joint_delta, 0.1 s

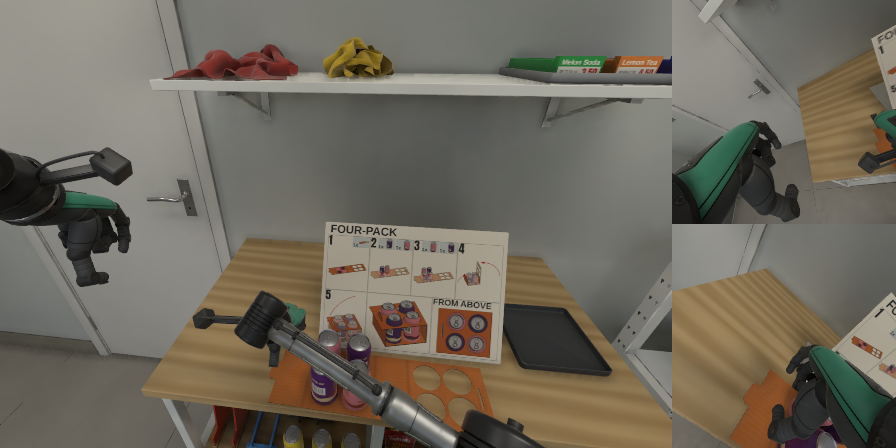R joints 39 0 -54 79 -3 -85 62, 518 54 937, 0 0 -100, 98 -18 0, 32, tips 16 15 108, 15 81 113, 6 43 74, -10 40 66, -21 39 59. L joints 56 59 -33 119 57 -97 45, 471 260 1205, -1 0 -100, -100 -9 1, 37, tips 15 -11 112, 15 -82 113, 6 -43 74, -10 -41 66, -21 -39 59. Torso joints 384. Base. Camera 98 -11 1468, 86 -11 -50, -12 -99 0

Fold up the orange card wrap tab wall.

R507476472437488518560497t500503499i500498500m500500498r500500498l500500499 L501500500499501499499501t499500499i500500500m500500500r500500500l500500500 B500500500
